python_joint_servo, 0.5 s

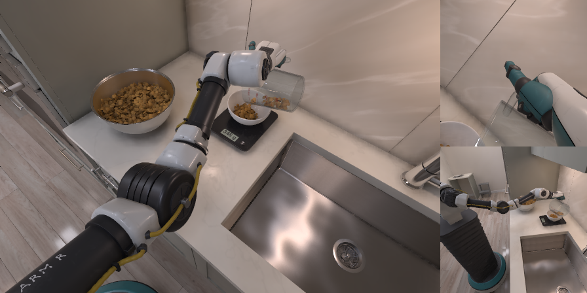R joints 55 34 43 4 -38 11, 658 -649 1126, 37 -30 -88, 76 -44 47, 0, tips 66 95 79, 22 46 60, 5 46 58, -12 44 54, -29 46 54. Torso joints 442. Camera 91 -436 1550, 58 -10 -81, -11 -99 4
arm.servo_j([0.960, 0.587, 0.758, 0.076, -0.665, 0.199])
arm.gripper.move(0.000)
arm.move_thumb(0.066, 0.095, 0.079)
arm.move_index(0.022, 0.046, 0.060)
arm.move_middle(0.005, 0.046, 0.058)
arm.move_ring(-0.012, 0.044, 0.054)
arm.move_little(-0.029, 0.046, 0.054)
torso.move(0.442)

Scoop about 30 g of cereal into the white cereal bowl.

arm.servo_j([1.073, 0.482, 0.571, -0.251, -0.638, 0.187])
arm.move_thumb(0.064, 0.096, 0.080)
arm.move_index(0.022, 0.047, 0.058)
arm.move_middle(0.005, 0.047, 0.056)
arm.move_ring(-0.013, 0.045, 0.052)
arm.move_little(-0.029, 0.047, 0.054)
